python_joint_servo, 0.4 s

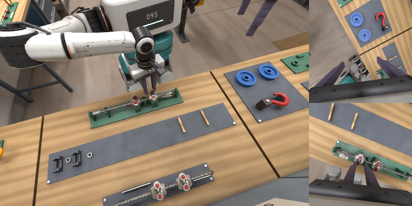R joints 118 34 -106 125 -71 77 81, 331 -107 112, 0 0 -100, 8 -100 0, 31. L joints 144 66 -105 110 -56 115 -70, 327 328 300, 0 0 -100, 88 -47 0, 128. Torso joints 342. Base. Camera 683 -216 646, -46 16 -87, 42 91 -5
right.servo_j([2.053, 0.597, -1.851, 2.188, -1.246, 1.350, 1.419])
right.gripper.move(0.031)
left.servo_j([2.519, 1.159, -1.834, 1.923, -0.981, 2.002, -1.215])
left.gripper.move(0.128)
torso.move(0.342)
base.move(0.000, 0.000, 0.000)

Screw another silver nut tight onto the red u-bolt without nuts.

right.servo_j([2.040, 0.928, -1.883, 2.137, -1.299, 1.487, 0.569])
